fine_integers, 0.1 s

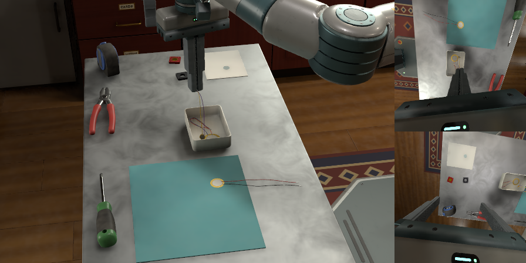R 733 -103 179, 0 0 -100, 0 100 0, 128. L 663 160 129, 0 0 -100, 97 26 0, 1. Camera 790 1270 813, -9 -81 -58, -99 13 -3
73310,-10309,17908,-7,-31400,35,12800,66285,15973,12894,-19135,-24868,32,91

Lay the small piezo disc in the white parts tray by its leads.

73292,-10335,17891,-11,-31414,22,12800,65058,13586,10603,-17409,-26149,22,256
